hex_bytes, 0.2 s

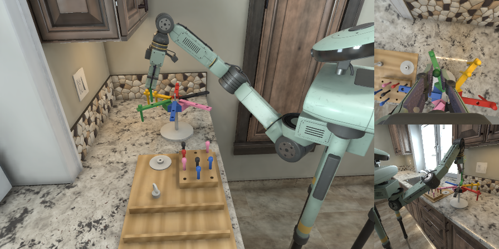R -163 363 938, -30 95 -5, -15 1 99, 16. Base. Camera 654, -1 52 85, 100 2 0

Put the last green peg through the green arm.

7E780F847800800800E6F800800800
